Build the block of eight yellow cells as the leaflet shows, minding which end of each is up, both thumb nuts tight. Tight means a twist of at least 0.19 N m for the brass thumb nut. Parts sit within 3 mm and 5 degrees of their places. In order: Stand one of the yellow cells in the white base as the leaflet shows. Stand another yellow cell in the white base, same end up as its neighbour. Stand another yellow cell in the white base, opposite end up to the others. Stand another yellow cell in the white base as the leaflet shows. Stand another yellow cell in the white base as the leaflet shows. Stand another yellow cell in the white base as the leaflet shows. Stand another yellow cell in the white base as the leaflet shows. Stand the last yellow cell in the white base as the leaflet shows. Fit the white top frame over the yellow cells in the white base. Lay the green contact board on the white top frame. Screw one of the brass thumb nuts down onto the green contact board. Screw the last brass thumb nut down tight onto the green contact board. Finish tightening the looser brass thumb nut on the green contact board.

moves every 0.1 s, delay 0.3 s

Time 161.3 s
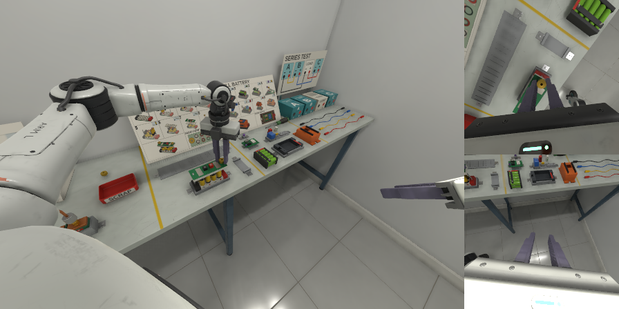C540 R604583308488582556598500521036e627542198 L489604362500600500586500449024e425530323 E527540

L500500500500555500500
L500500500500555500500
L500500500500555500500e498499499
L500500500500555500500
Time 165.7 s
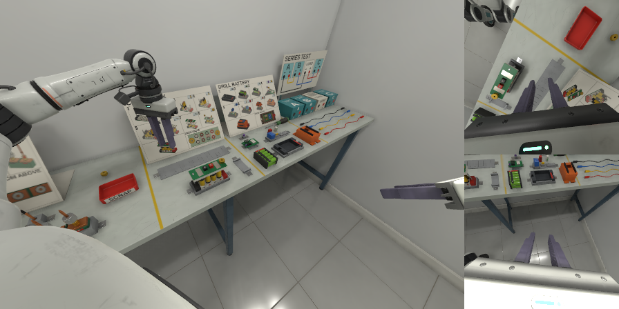C540 R604583308488582556598500521036e627542198 L431585363500600500403500523035e388531303 E527540

L434500501500480501500
L435500501500480501500
L435500501500480501500
L435500502500480501500
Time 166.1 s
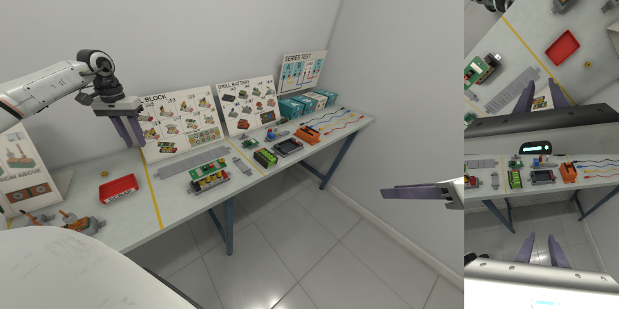C540 R604583308488582556598500521036e627542198 L402584363501600500400501492038e380534293 E527540

L437500502500481501500
L441501502500481501500
L451500502500481501500
L464501502500482501500
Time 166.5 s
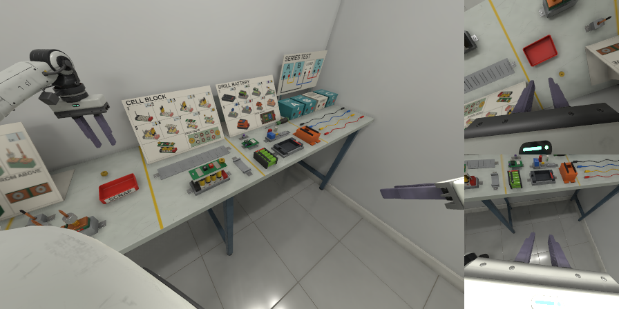C540 R604583308488582556598500521036e627542198 L374584364501600500407501463038e378534291 E527540

L478506502501485501500
L490512502501489502500
L496523501500493501500
L499533501500496500500
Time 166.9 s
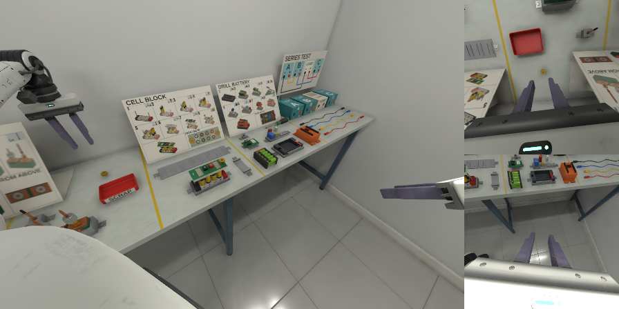C540 R604583308488582556598500521036e627542198 L358585364501600500419501441038e381533294 E527540

L500539501
L501540501
L501538500
L500534500
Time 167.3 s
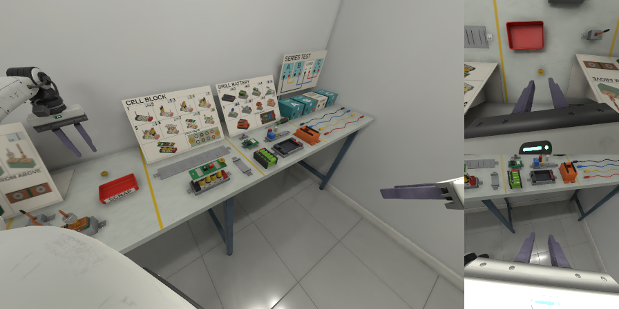C540 R604583308488582556598500521036e627542198 L356599364500600500425500433038e380536293 E527540

L500524500
L500515500
L500507500
hold
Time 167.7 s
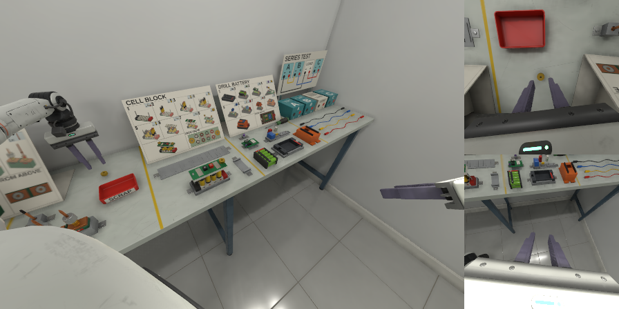C540 R604583308488582556598500521036e627542198 L356613364500600500425500434038e380538293 E527540

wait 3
L500499501
L501499501
hold
hold
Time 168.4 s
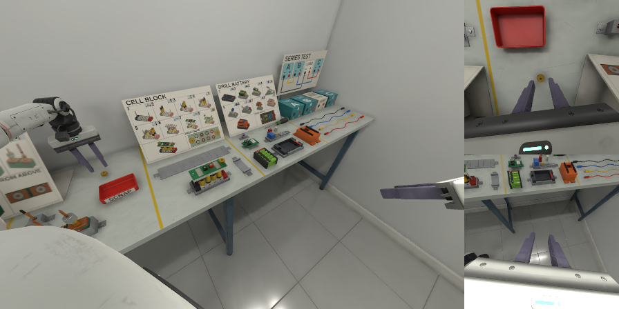C540 R604583308488582556598500521036e627542198 L356615364500600500425500434038e380538294 E527540

hold
L500502500
L500506500
L501511500
L502515500
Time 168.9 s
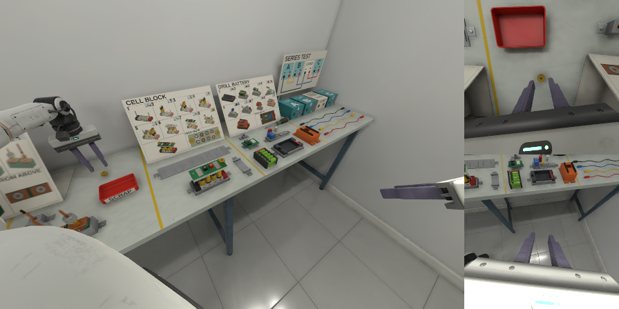C540 R604583308488582556598500521036e627542198 L357615364500600500425500434038e380538294 E527540

L502516499
L502516499
L502512500
L501507500
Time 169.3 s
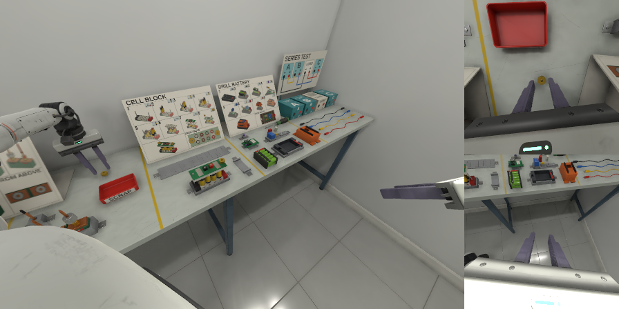C540 R604583308488582556598500521036e627542198 L357620364500600500425500434038e381539294 E527540

hold
hold
L500500500500500501463
hold
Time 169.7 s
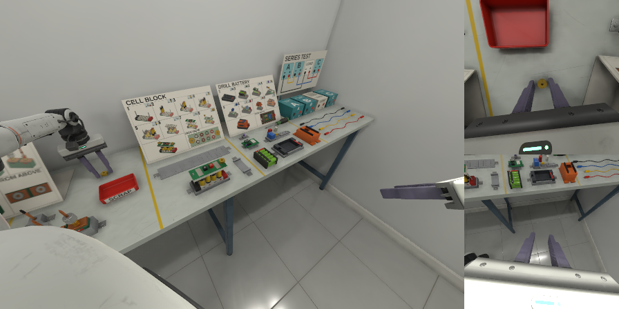C540 R604583308488582556598500521036e627542198 L358625364500600500425500434038e381540295 E527540

hold
hold
hold
hold
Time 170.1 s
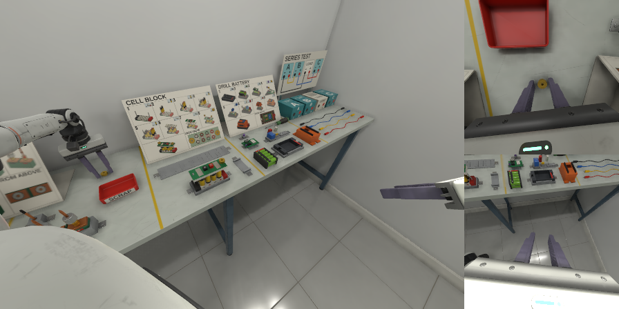C540 R604583308488582556598500521036e627542198 L358625364499600500425500434032e381540295 E527540

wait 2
L500495500
L500488500
L500477500
L500467500
L500460500
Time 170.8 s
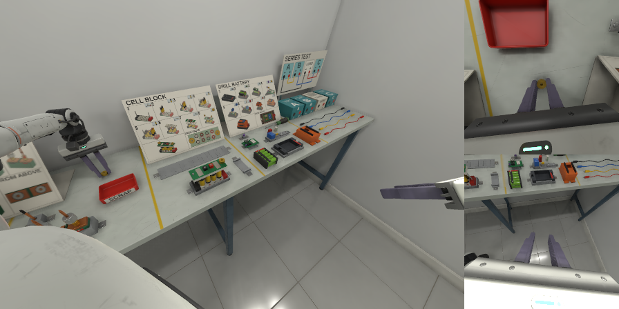C540 R604583308488582556598500521036e627542198 L358623364500600500425500434024e381540294 E527540

L500457500
L500456500
L500456500
L500460500
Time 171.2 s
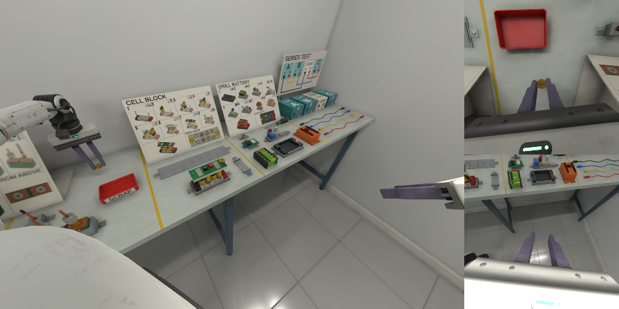C540 R604583308488582556598500521036e627542198 L358608364500600500425500434024e379537292 E527540

L501466499500499500500
L504476499500495500500
L509485499500491500500
L516494498499484500500
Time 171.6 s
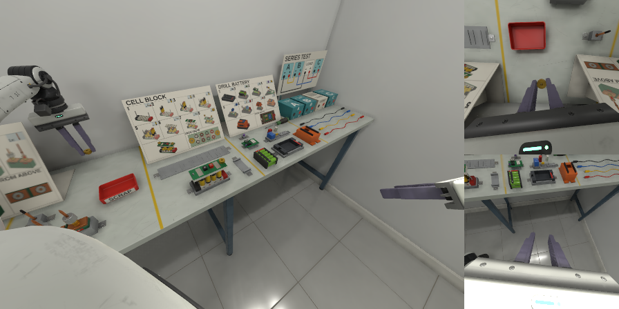C540 R604583308488582556598500521036e627542198 L358592364500600500425500434024e380535293 E527540

L522499497500475500500
L529500495500467499500
L535500493500460499500
L539500493500456499500
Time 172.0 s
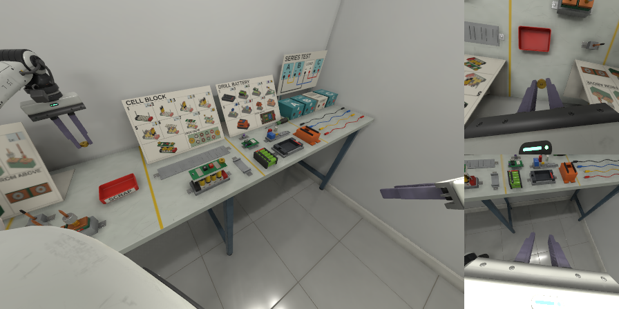C540 R604583308488582556598500521036e627542198 L362584364499600500436500423024e379534293 E527540

L541500493500454499500
L541500492500454499500
L541500492499454499500
L541500493499453499500
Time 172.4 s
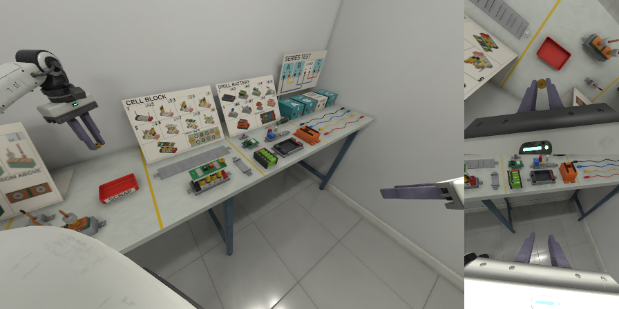C540 R604583308488582556598500521036e627542198 L378584361499600501496501400024e376535287 E527540

L541500493500453499500
L541500493500454499500
L541500493500454499500
L540500493500453500500
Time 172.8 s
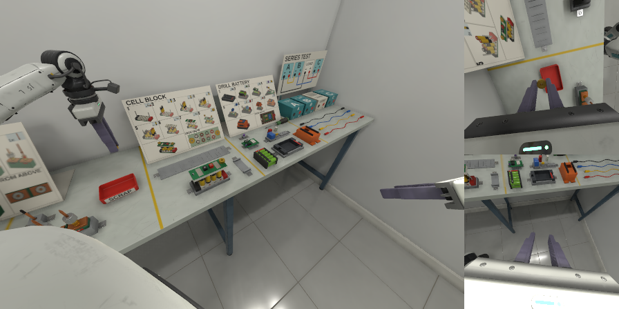C540 R604583308488582556598500521036e627542198 L396584357499600500561500421024e376535288 E527540

L540500493500453500500
Re501500500 L541500493500453499500e508496511
L541500493500454499500
L540499493500454500500
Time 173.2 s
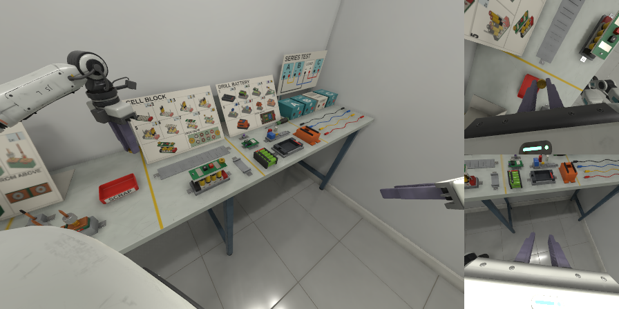C540 R604583308488582556598500521036e627542198 L414584354499600500598501479024e379535291 E527540

L541500492500453500500
L541500493500453499500e515497516
L540500493500454499500e517494517
L540500493500454500500
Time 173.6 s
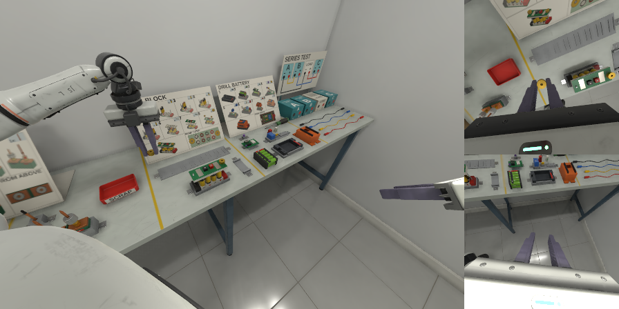C540 R604584309488582556598500521036e627542198 L432585351499600500589500546024e384535298 E527540

L539500493500455500500
L535504494500460499500
L529509495500466499500
L522514496500474499500
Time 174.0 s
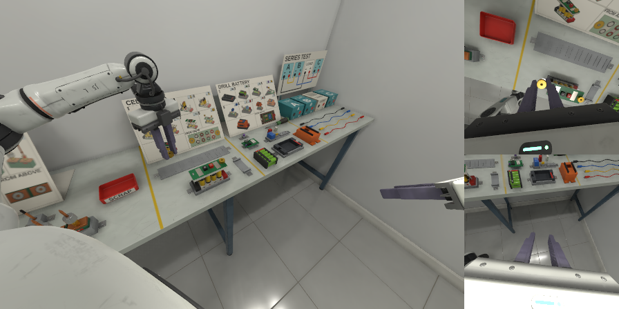C540 R604583308488582556598500521036e627542198 L450584348499600500539500592024e391532306 E527540

L515516498500482500500
L508514499500490500500
L503508499500496499500
L500504499
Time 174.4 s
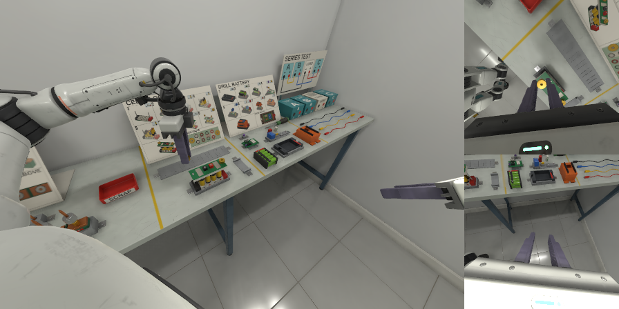C540 R604583308488582556598500521036e627542198 L461589346500600500493500600024e397533310 E527540

L500501500
hold
hold
hold
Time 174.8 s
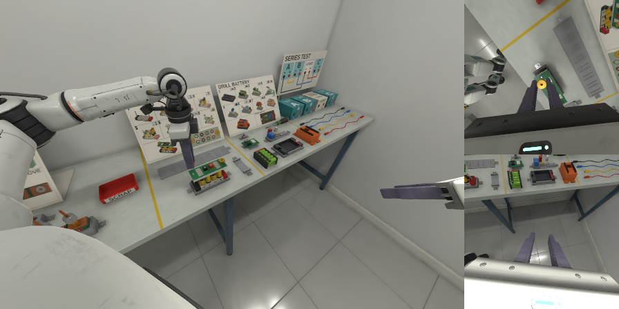C540 R604583309488582556598500521036e627542198 L463592345500600500487500599024e397534310 E527540

L499500500
L499502500
L499507500
L499511500
L499514500
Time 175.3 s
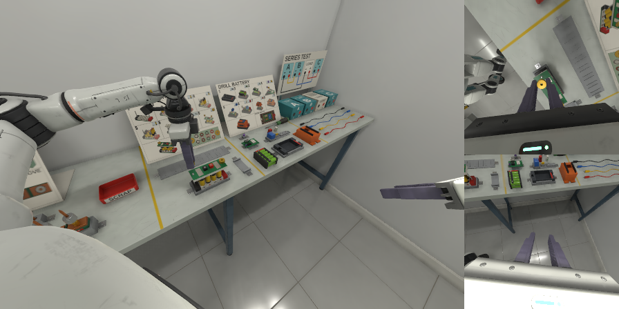C540 R604583308488582556598500521036e627542198 L463592345500600500487500599024e397534310 E527540

L500516500
L500515500
L500513500
L500510500
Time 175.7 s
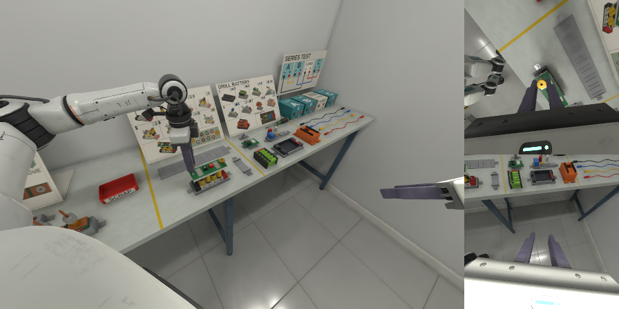C540 R604583308488582556598500521036e627542198 L462598345500600500487500599024e396536310 E527540

L500506500
L500503500
hold
hold
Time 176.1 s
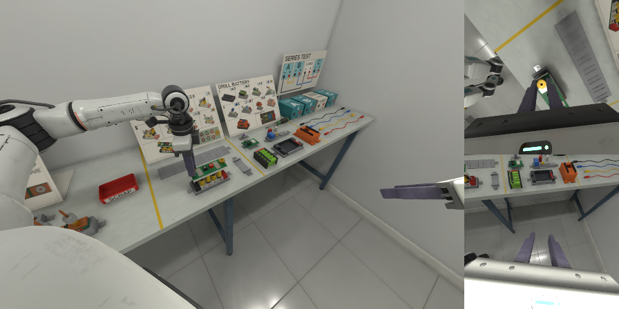C540 R604583308488582556598500521036e627542198 L462603345500600500487500599024e396537310 E527540

L500500500500522500500
L500500500500545500500e500498501
L500500500500554500500
L500500500500555500500
